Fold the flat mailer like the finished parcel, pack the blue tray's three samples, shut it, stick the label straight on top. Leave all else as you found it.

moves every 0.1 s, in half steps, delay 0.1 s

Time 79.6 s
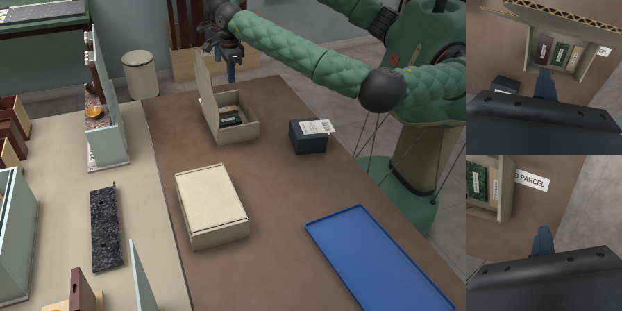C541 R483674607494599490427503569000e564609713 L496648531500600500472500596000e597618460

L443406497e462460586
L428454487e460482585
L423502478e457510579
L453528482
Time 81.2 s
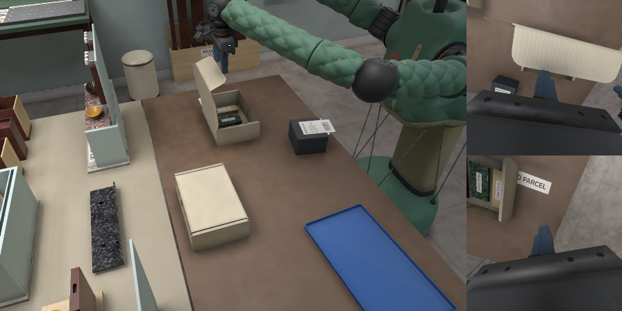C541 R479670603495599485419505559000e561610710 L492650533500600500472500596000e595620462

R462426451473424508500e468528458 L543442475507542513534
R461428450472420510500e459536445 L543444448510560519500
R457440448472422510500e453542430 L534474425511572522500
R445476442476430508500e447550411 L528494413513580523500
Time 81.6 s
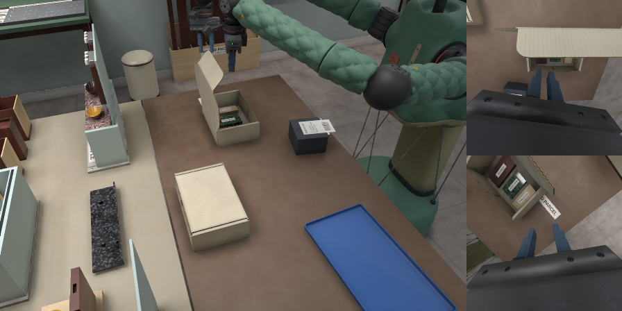C541 R470654593503594465400505505034e555616702 L500642525490599507506494600033e606622447

R442510443481444506500e447552402 L523500413513580523500
R463516463487466504500 L506508415513580523500
R490504488 L490516420513580523500
L474522428513580523500e504564484
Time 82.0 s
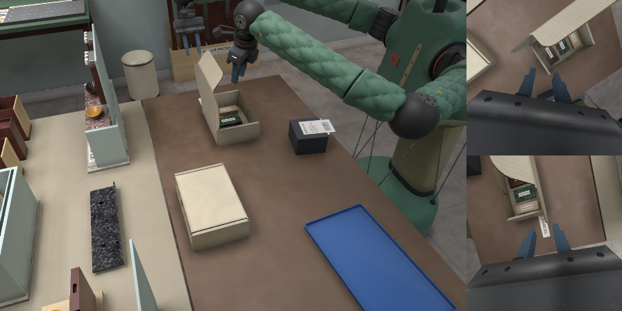C541 R460655584514589456404501471034e549622691 L501643507483595525563491577034e616634433

L463530438513576523500e487558502
L444544455510564519500e464554526
L434556475508548515500e449548541
L456538493504526509500
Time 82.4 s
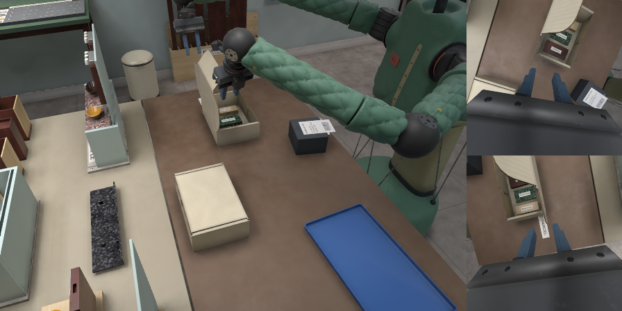C541 R461654583513589456404500471034e549622691 L492651494487590542593497536034e612644435

L487512500
R506494501
L505492503499500502500
L502496501
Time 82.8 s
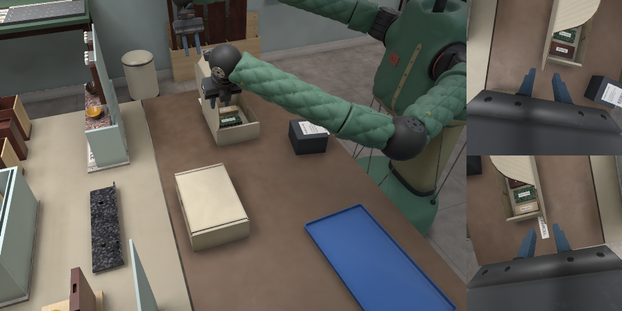C541 R461655583513589456404500471034e549621691 L488655494487589544596500529034e611645436

hold
hold
hold
R503494499 L504496500
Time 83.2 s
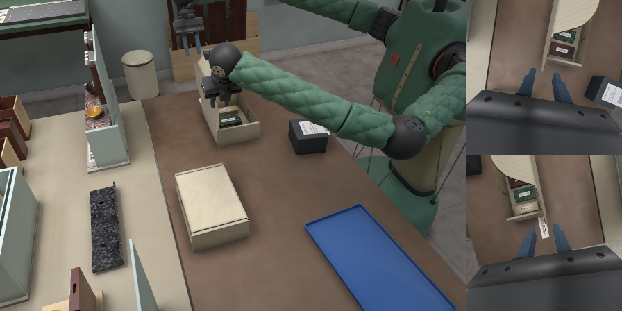C541 R461655583513589456404500471034e549622691 L488655494487589544596500529034e611645436

R504492497 L505496498
hold
hold
hold
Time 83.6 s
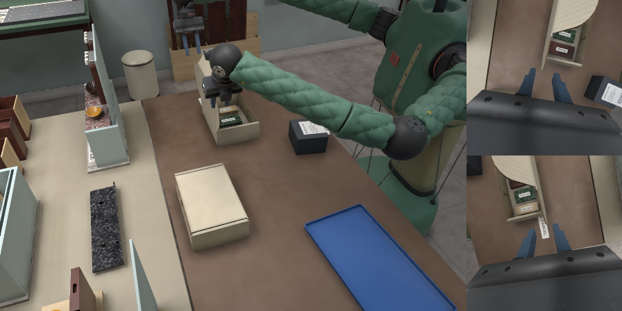C541 R461654583513589456404500471034e549621691 L488655494487589544596500529034e611645436

R506528488502500501500 L497526514
R511556474 L492554528
R512570468e482534470 L490566531
R512564468501500498466 L491562529500500500466e482530518
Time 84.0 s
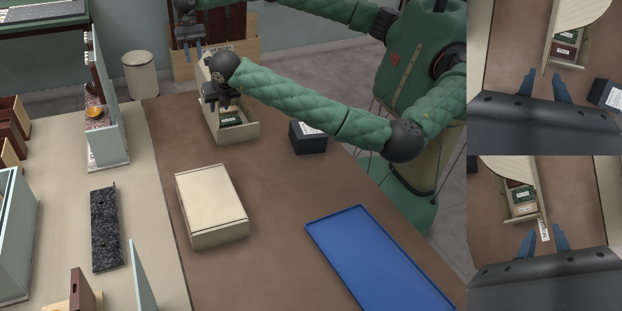C541 R462665579513589457404500471034e548625690 L486665498487589544596500529034e610650437

R510534481 L499534520e483518516
L503506506
R504494500499500502500
hold
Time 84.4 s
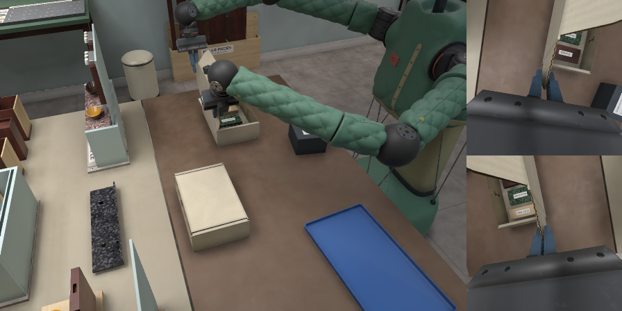C541 R463670576513589457404500471002e547626689 L486670501487589544596500529002e609652437

hold
hold
hold
L502496501
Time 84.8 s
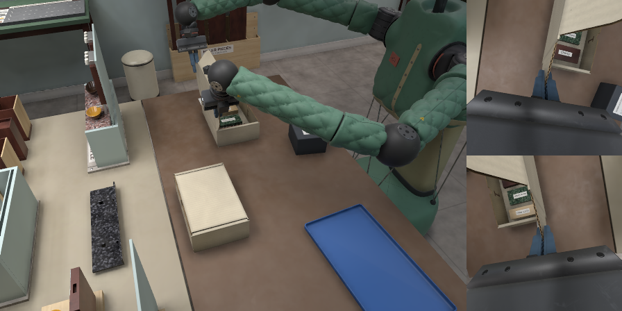C541 R463670576513589457404500471002e547627689 L486670501487589544596500528002e609652437

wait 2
R513496500501532498500 L511496506499470497500
R524496501502562496500 L519496510500438496500
R532494499504576497500e519472533 L526496518499422497500e528492476
R532494494503580499500e521454520 L527496521497420496500e521482482
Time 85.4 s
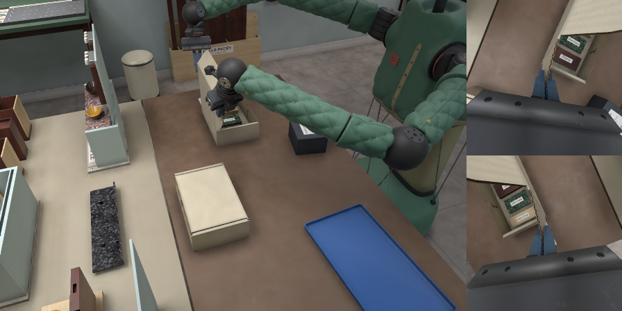C541 R467670576498590456400502508002e551622698 L489670502474589537579498562002e615651431

R532494490503582499500e518444505 L523496525496420498500e509478496
R530496486504580500500e514440487 L517498527496420498500e495476509
R529496484504578502500e509438471 L514498530498422499500e485474519
R528498481500574504500e508440459 L513500532496426503500e475492523
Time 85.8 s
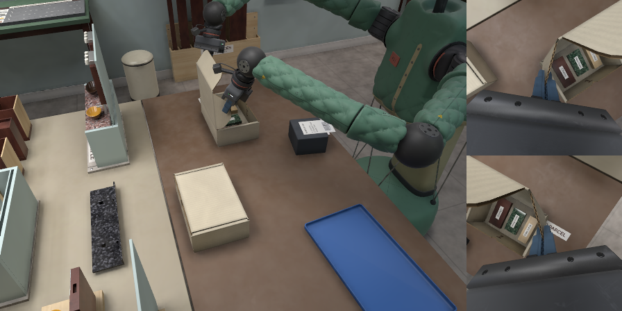C541 R473670574473590465422501563002e557608699 L492669508459590515531498595002e618644429

R526500480498572508500e506440449 L515500532496428507500e461536531
R528502481494566515500e503454452 L516504531497434514500e461558531
R532508483491560522500e492494473 L516510531496440525500e472544524
R533514488486552531500e478540491 L521514529496448534500
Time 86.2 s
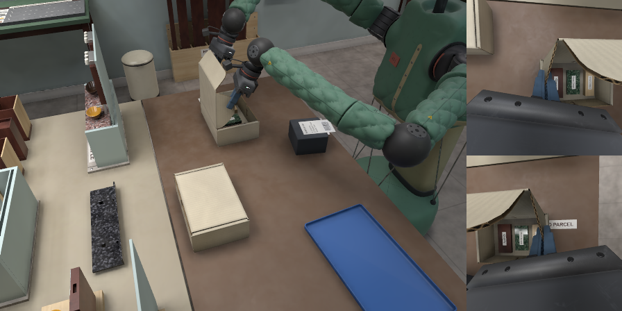C541 R479671570450584481463499593002e559598693 L495671514447584489480501598002e612651434

R534522500484530539500e480552512 L526522523491470543500
R534530509484510548500e489546526 L533530515487490550500
R535534511486502553500e489550526 L536536510486498553500
R529536509487502552500e481564515 L532540508484500552500
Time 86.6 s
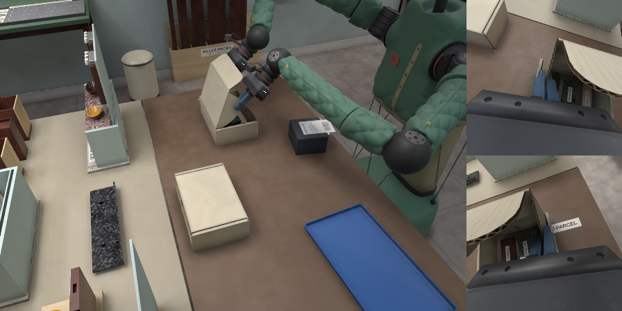C541 R486677571423560479476502597002e557607700 L501676518424560475467498594002e617657430

R523540508487502552500e474578507 L527544505484500552500
R520542506487500552500e471584499 L521544504485500551500
R513532505489500539516e477566492 L516534504489500539500
R506512501495502518500e485536490 L511516501494500520500
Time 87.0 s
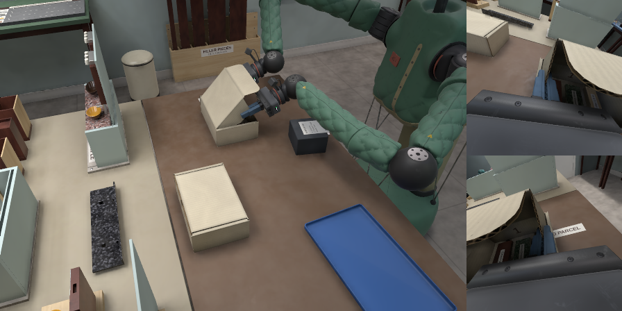C541 R490686572407527474474504597002e553622702 L505685519408527470468497595002e621668427

R504498500500502504500e492512489 L504504500500500504500
L504500500
hold
hold
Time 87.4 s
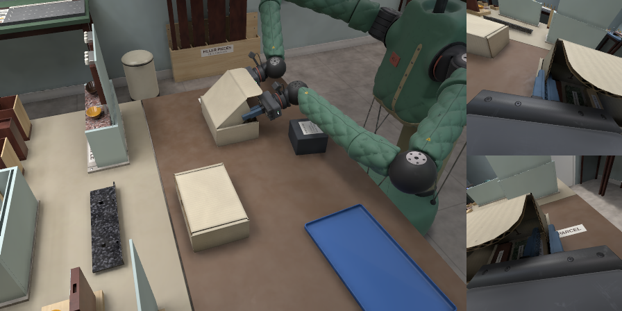C541 R491686572407525475475504597018e553623702 L506685519408525470468497595002e621669427

R524492506
R568480517e509492518
R574462541508494497500e530474547
R533446567521484495500e557458586
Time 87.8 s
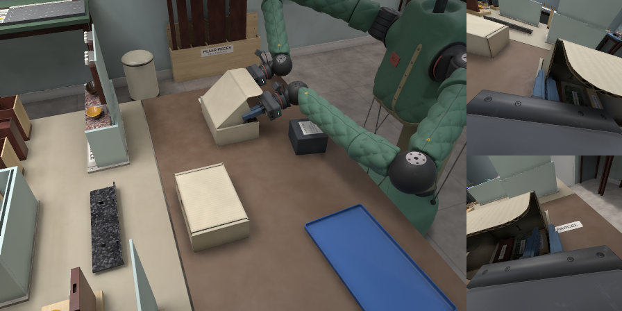C541 R501682576407526474473501596018e557620708 L506685519408525470468497595002e621669428

R500440570534472491500e571458598
R491440547543464486500e562478584
R495438527549460485500e551476558
R499438506550460486500
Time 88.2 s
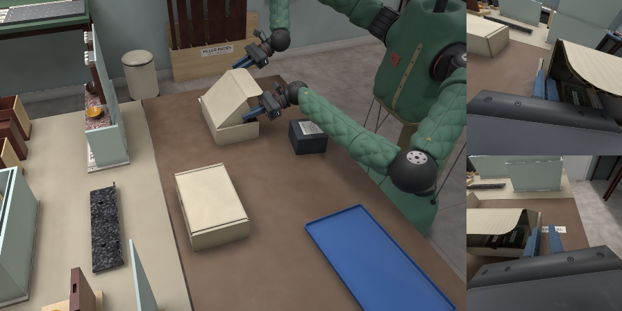C541 R500670587418544463450478584018e571612726 L506685519408525470468497595002e621669427

R502434492552458487500
R505436482552458487540
R509442471550458486540
R510452460551458484534
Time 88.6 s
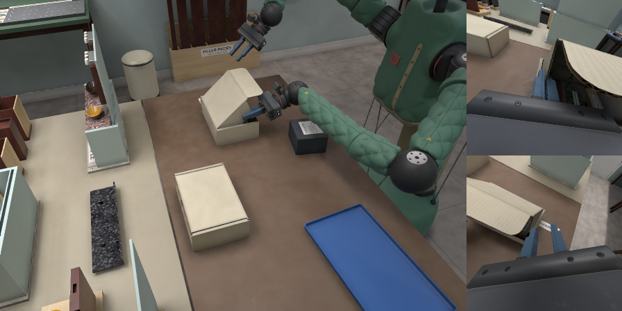C541 R500657584436566460425458551048e579589720 L506685519408525470468497595002e621669427

R512464447556456484500e483434403
R517478432560452484500e452476394
R523490422564448481500e439490375
R523496417567446481500e443482350
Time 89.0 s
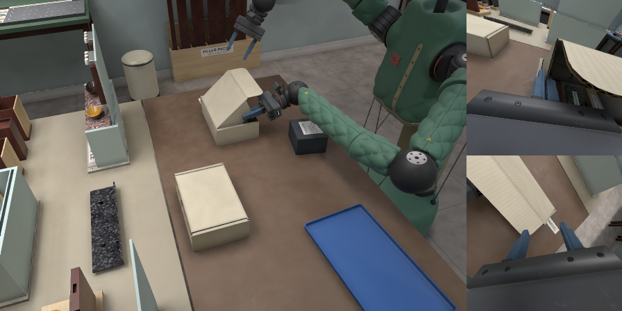C541 R503652571457587476410456502060e573579699 L506685519408525470468497595002e621669427

R521506412556454484500e452484346
R515530402529476492500e454502363
R509548419507494499500e460518400
R504546462e473522448
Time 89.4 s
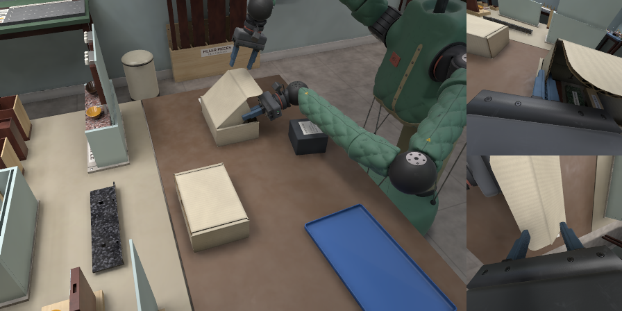C541 R506658551468594491410466473060e565577673 L506686519408525470469497595002e621669428

R502536496e481522481
R503532506e482522491
R504526505
R504514502
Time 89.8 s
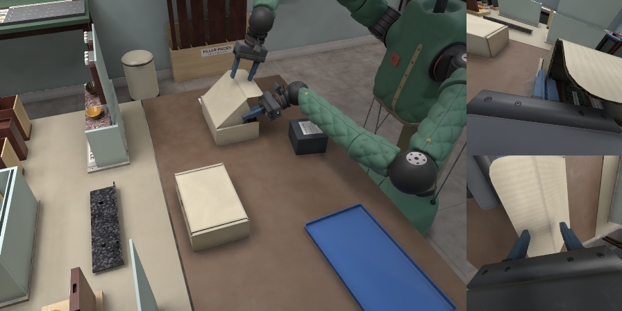C541 R506665550467594491410466473060e564579671 L506686519407523470469497595002e621669427

hold
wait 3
L502496501502498496516
hold
R501504503
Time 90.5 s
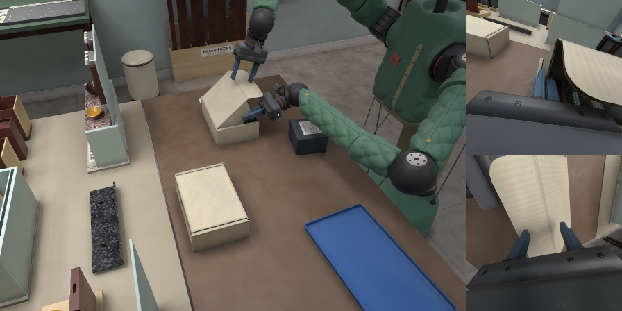C541 R506666550468594491410466473060e563579671 L506686519407523470469497595002e621669427

hold
L501494503502500496500
hold
L521490507
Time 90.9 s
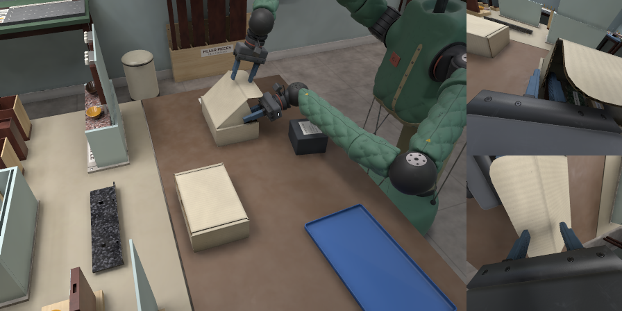C541 R506666550468594491410466473060e563579671 L506686519408524470468497595018e621669427

L563478522
L583464514505502487500
R499502502499500502500 L566460478507504461500
L540458442511506440500
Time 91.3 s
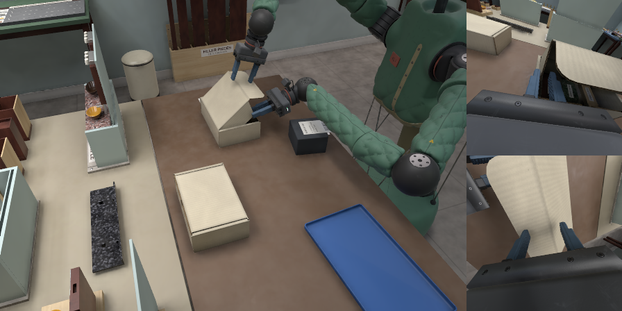C541 R506666550468594491410466473060e563580671 L518681520409531472469497595018e626666423

L506470420516504431500
L476482404520502431500
L443494416522500432500
L412504445521500434500
